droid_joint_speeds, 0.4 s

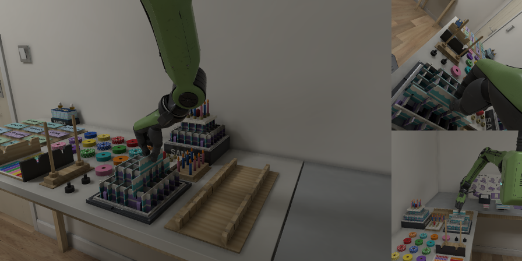R joints -56 107 93 40 35, 367 -388 111, 20 8 -98, 14 98 11, 0, tips 15 41 125, 16 54 126, 7 43 67, -10 41 59. Torso joints 809. Base. Camera -161 -729 367, 88 37 -29, 39 -92 0

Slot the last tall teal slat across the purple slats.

[0.00, 0.00, 0.00, 0.00, 0.00, 1.00, 0.000, 0.000, 0.000, 0.000, 0.000, 0.000, 0.000, 0.000, 0.000, 0.000, 0.000, 0.000, -0.011, 0.000, 0.000, 0.000]
